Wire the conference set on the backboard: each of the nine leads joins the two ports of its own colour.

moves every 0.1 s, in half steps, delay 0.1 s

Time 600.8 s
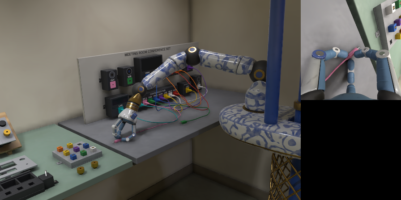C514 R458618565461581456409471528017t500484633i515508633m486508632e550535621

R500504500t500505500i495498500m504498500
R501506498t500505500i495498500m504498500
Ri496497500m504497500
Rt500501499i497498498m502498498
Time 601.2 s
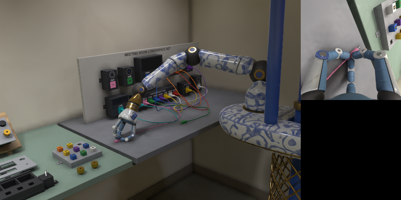C514 R458619565460581456409470528008t500489633i510506633m490507633e550535621

Rt500502497i496497497m504496496
R500506500
Ri497499499
Rt500503497m504496496
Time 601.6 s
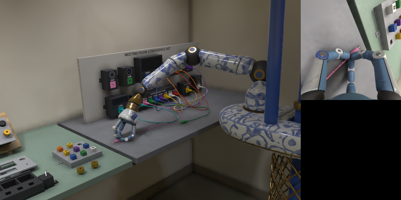C514 R458619565460581456409470528005t500489632i508504630m490507633e550535621

R502498501t500504497m505496495
R502492501i498499500m506495495
R504482505t500505496i497499500m507494494
R508476506t500506496i496498499
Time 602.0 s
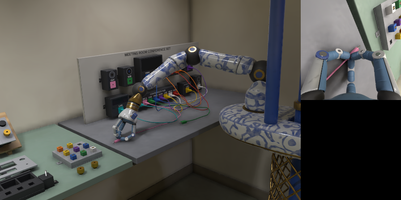C514 R458617565460581456409471528005t500489632i508505631m490506632e551534622

R509474509i496498498m508494493
R509472509t500507495i495497497m508493492
R507476508t500508495i492495494m510494493
R508482506i491495493m510493492
